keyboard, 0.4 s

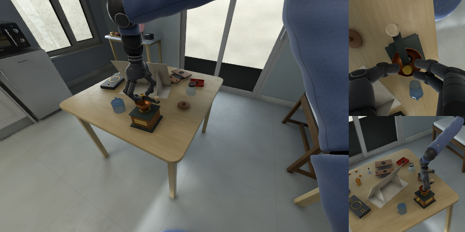R -160 377 555, -1 100 0, -72 -1 -69, 31, tips 0 -28 158, 15 26 160, -15 26 160. Base. Camera 555, 0 68 74, 100 0 0

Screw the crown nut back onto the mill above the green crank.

> d2 r34 s2 z29 thumb 0 -15 9 index 0 14 8 middle 0 15 9
